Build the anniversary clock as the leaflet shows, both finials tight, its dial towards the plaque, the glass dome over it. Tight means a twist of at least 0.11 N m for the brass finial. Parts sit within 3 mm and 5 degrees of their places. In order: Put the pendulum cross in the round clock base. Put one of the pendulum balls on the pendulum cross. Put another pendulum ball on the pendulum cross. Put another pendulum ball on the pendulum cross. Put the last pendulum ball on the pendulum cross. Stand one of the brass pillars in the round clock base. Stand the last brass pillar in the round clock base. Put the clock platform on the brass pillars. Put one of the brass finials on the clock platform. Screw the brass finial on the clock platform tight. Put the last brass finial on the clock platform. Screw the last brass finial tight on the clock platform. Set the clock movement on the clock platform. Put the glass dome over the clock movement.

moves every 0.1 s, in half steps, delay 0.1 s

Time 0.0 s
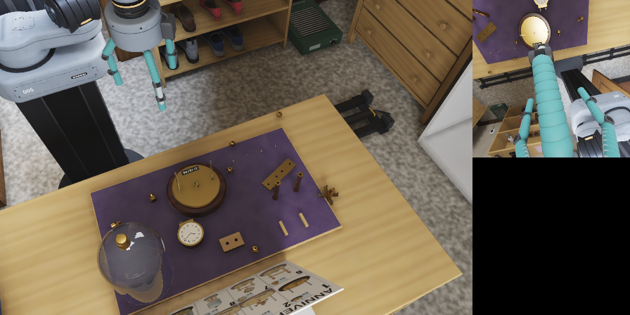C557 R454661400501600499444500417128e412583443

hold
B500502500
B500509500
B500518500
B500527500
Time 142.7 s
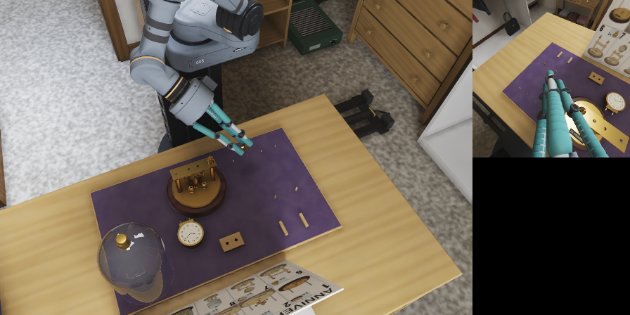C557 R505709391577556468499451413021e468621438

R500596500505508485500
R500582500505508488500
R501560502503506494500
R500538500502502496500
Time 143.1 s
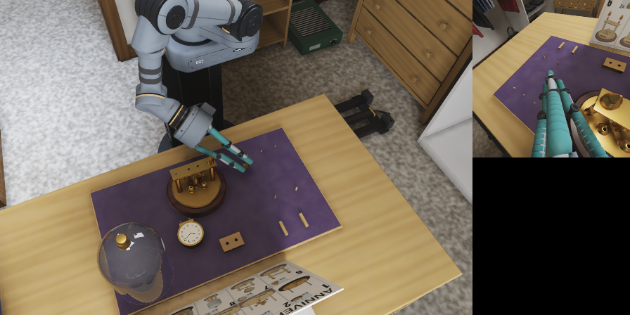C557 R505729391581547465488455411021e456639429

R498518501
hold
hold
hold
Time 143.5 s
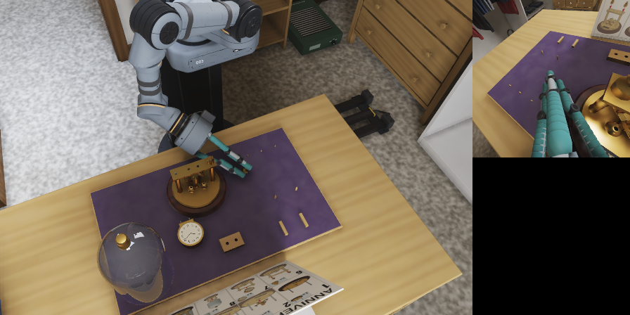C557 R505733391581547465487456411021e455641428

hold
R500502500
R500506500
R500508500
R502510499500502500500
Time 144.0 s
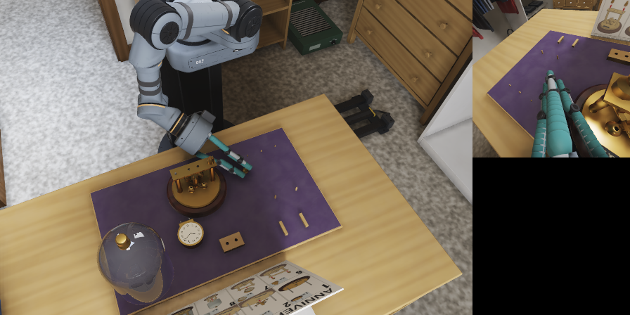C557 R505733391582546465487456411021e455642428

R502512499
R500510500
R500508500501500502500
R500506500
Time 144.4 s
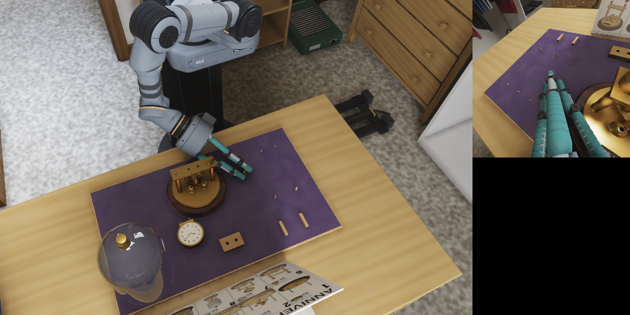C557 R505736391581547465487456411021e455644427

hold
hold
hold
R500500500500500500510
R500500500500500500507
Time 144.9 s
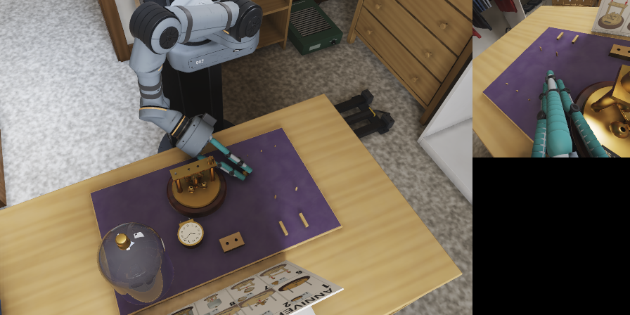C557 R505736391581547465487456411022e455644427

hold
hold
R500488500
R500468500
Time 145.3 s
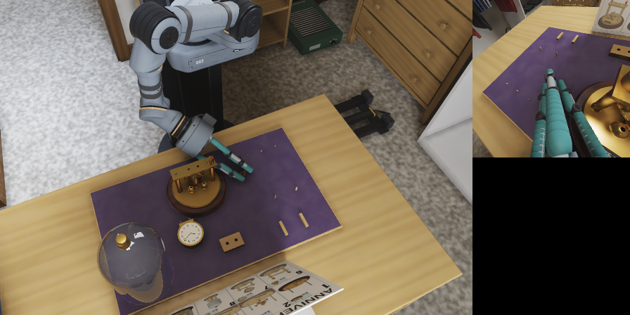C557 R505735391581547465487456411029e455643427

R500450500497498502500
R501438502492494507500e530444529
R501446502487490514500
R503470501483486519500
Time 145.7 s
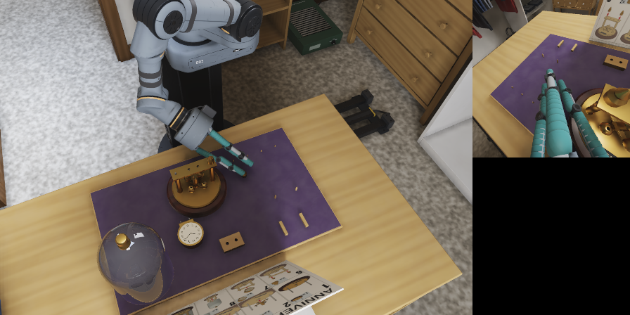C557 R505725391580549465492452413029e461631433

R501488497480482521500
R499496498480480521500
R500498500481480523500
R501500502481482523500
